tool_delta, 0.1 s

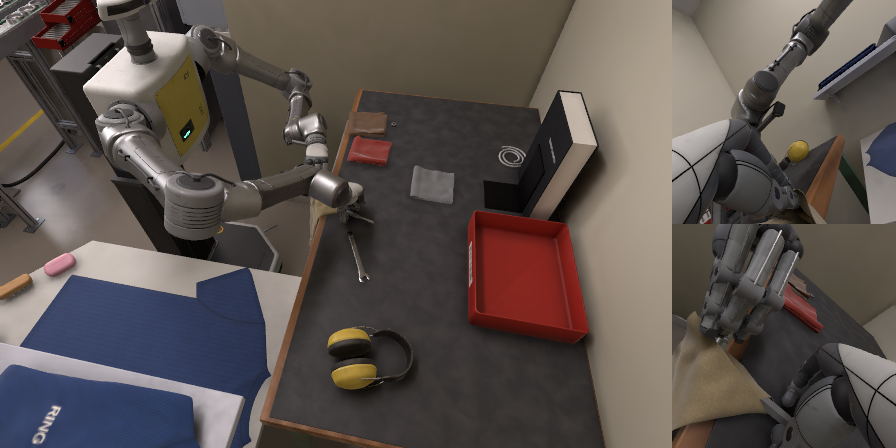R 32 895 752, 9 99 -4, 44 0 90, 11, tips 17 32 122, 18 70 123, 7 47 80, -11 44 72. L -71 853 807, 4 71 -71, -14 70 70, 0, tips 18 -45 135, 18 -56 136, 6 -48 132, -11 -51 132. Base. Camera 1820, -1 78 62, 100 1 0

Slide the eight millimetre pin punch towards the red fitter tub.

R500500500500500500494t501504500i500496500m500500500r500500500 L500500500500500500501t504471487i503518493m500502499r500500500 B500500500
